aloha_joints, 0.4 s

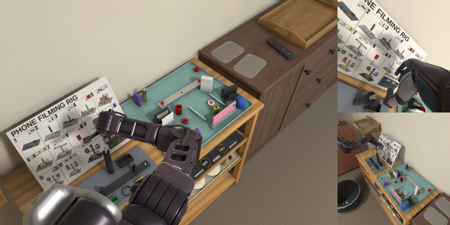R joints 14 57 -20 88 28 -61 50, 483 -447 202, -2 -3 -100, 84 -54 0, 23, tips 14 15 90, 13 63 91, 6 37 62, -8 34 55, -18 33 50. Torso joints 832. Base. Camera -92 73 1184, 32 -56 -76, -87 -49 -1
[0.238, 0.986, -0.349, 1.534, 0.496, -1.060, 0.870, 0.28, 0.014, 0.015, 0.090, 0.013, 0.063, 0.091, 0.006, 0.037, 0.062, -0.008, 0.034, 0.055, -0.018, 0.033, 0.050, 0.832, 0.000, 0.000, 0.000]

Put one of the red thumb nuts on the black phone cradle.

[0.236, 0.988, -0.348, 1.532, 0.497, -1.056, 0.870, 0.29, 0.014, 0.015, 0.090, 0.013, 0.063, 0.091, 0.005, 0.037, 0.062, -0.009, 0.034, 0.056, -0.018, 0.033, 0.050, 0.832, -0.008, -0.013, 0.012]
